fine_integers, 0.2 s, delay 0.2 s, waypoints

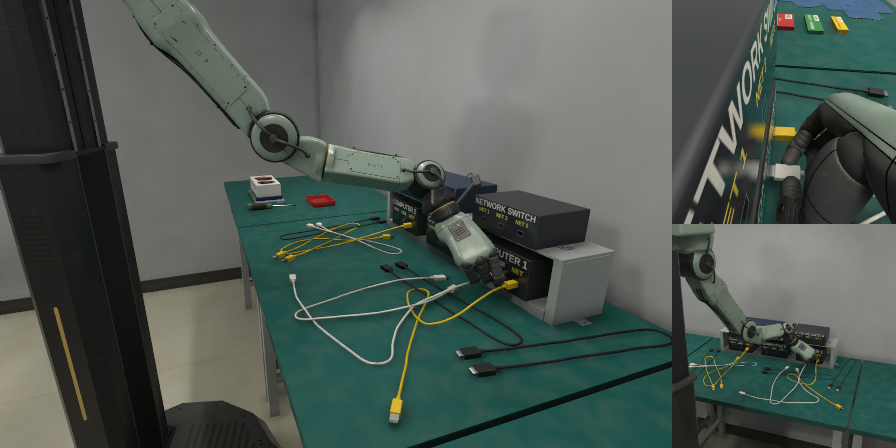R 782 -105 841, 49 13 -86, 1 -99 -14, 0, tips 15 44 127, 24 71 130, 8 54 75, -14 52 67. Base. Camera 393 -837 1211, 6 95 -30, 100 -7 -2
78246,-10486,84084,-29041,409,-7641,0,1452,4385,12728,2416,7052,13049,828,5421,7536,-1351,5218,6717,0,0,0

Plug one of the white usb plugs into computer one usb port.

79543,-10227,84484,-29012,332,-7730,0,2670,6799,11255,2941,4580,11308,830,5419,7546,-1350,5214,6723,32,0,12
